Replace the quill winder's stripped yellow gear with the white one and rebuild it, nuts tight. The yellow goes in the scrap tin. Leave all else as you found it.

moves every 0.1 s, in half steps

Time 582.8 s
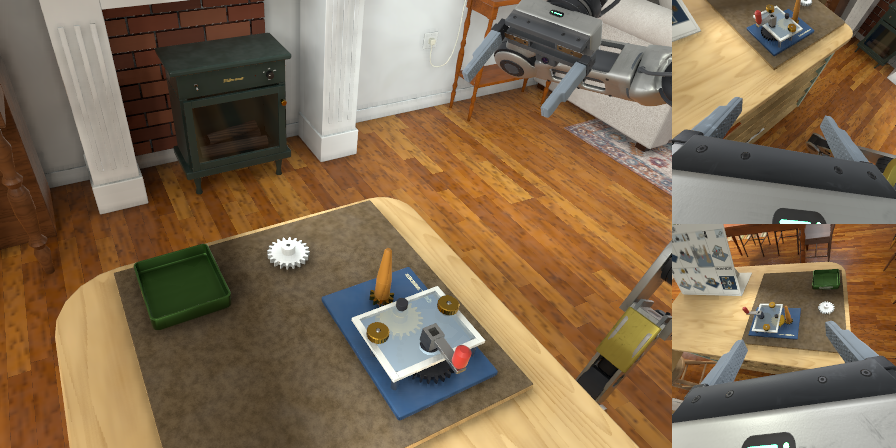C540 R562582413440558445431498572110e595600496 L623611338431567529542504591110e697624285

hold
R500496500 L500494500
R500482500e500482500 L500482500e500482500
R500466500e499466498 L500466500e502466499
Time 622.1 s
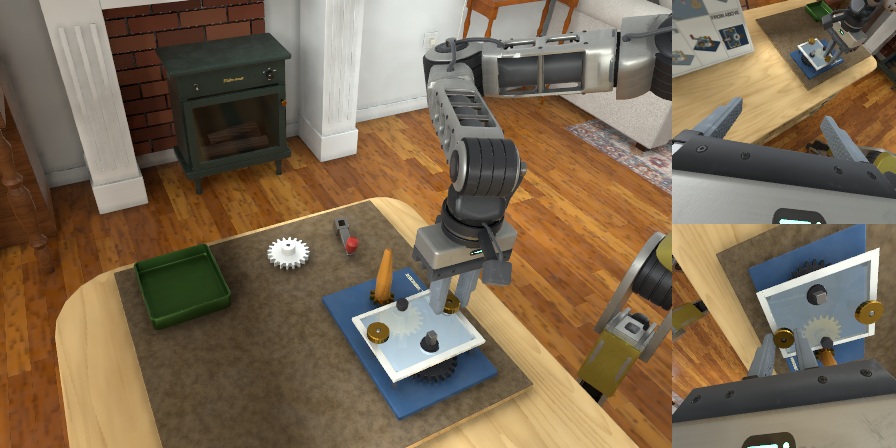C540 R546638370500600500411500454027e552589442 L615591312427567517526504597110e697604272

R501498497500394500500
R501498497498392501500
R501498497498392501500
R504498499500392500500
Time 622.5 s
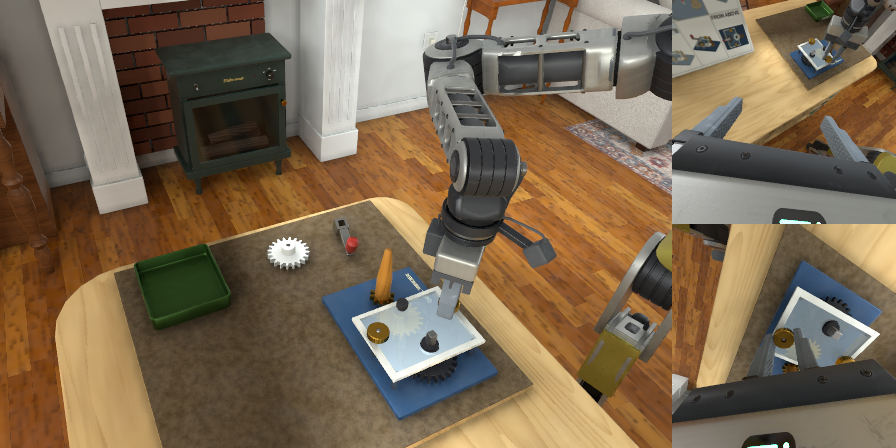C540 R546638370500600500470500405027e551588442 L615591312427567517526504597110e697604272

R504498499500394500500
R504498499500394500500e497486503
R502498499500392500500
R502498499499392498500
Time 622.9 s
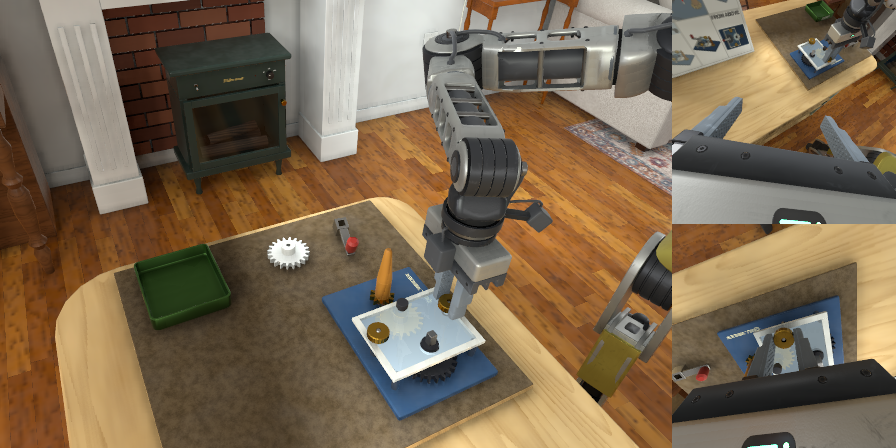C540 R546638370500600500547500412027e551586442 L615591312427567517526504597110e697604272

R502498499500394500500
R502498499500394500500
R502498499500400500500
R502498499500436500500
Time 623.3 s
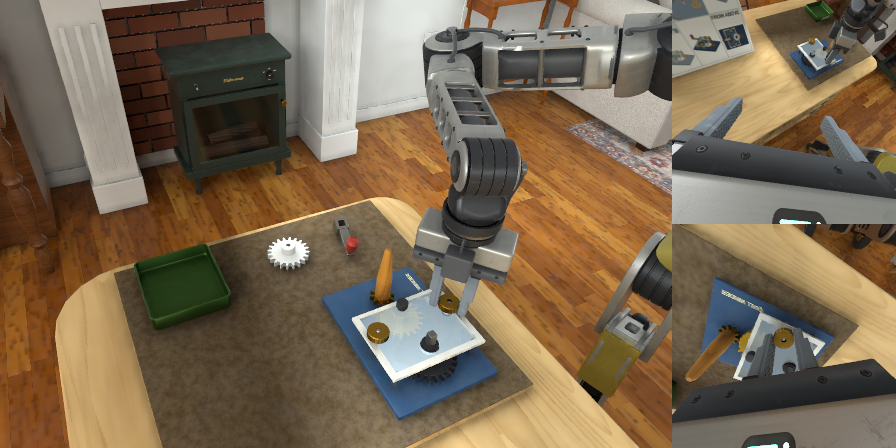C540 R546638370500600500592500460027e551585442 L615591312427567517526504597110e697604272

hold
hold
hold
R502498499500514500510
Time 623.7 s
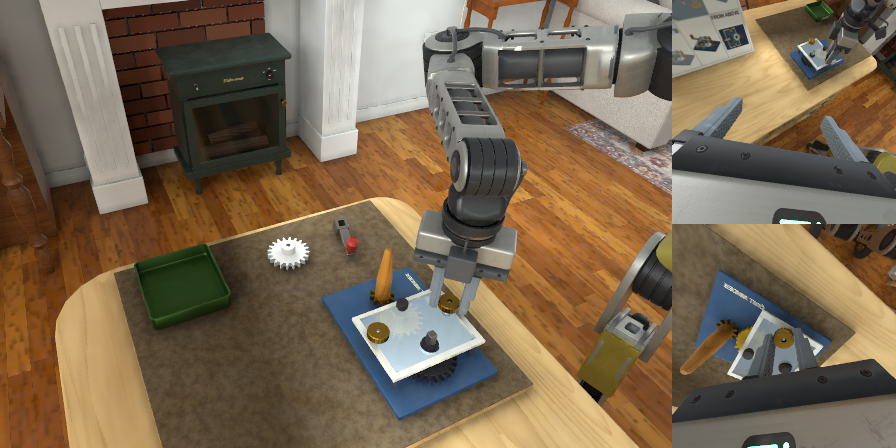C540 R546638370500600500595500469027e551585442 L615591312427567517526504597110e697604272

R502498499500534500509
R502498499500566500500
R501500502500592500500
R499502503499604498500
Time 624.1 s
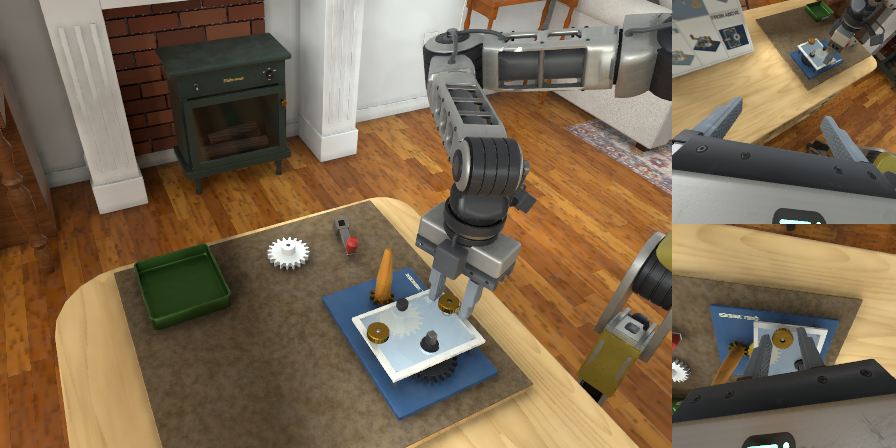C540 R547637370500600500573500432036e551586442 L615591312427567517526504597110e697604272

R498502501499606498500
R500500500500606500500
R500500500500606500500
R500500500500606500500
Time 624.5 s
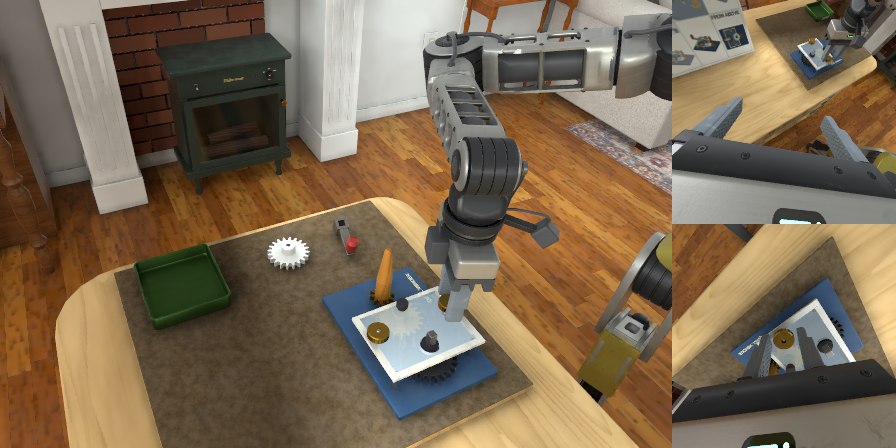C540 R546637370500600500493500400036e551587442 L615591312427567517526504597110e697604272

R500500500500606500500
R500500500500604500500
R500500500500604500500
R500500500500606500500
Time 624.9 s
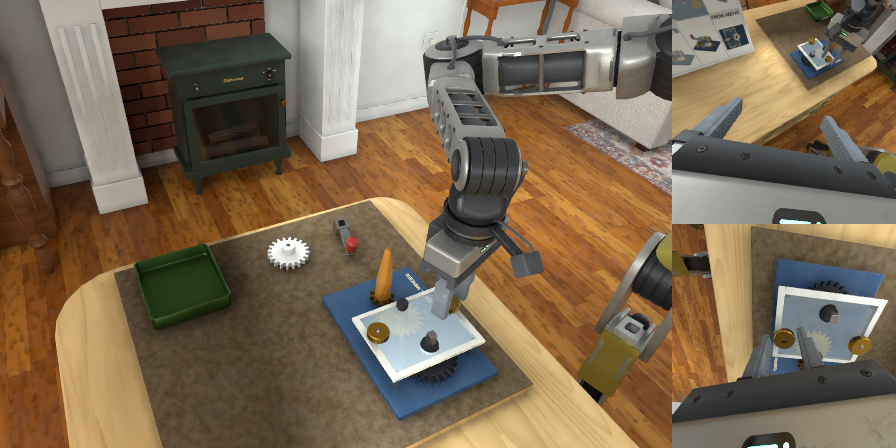C540 R546637370500600500425500434036e551588442 L615591312427567517526504597110e697604272

R500502500500606500500e500500500
R500500500500606500500
R500500500500606500500
R500500500500606500500
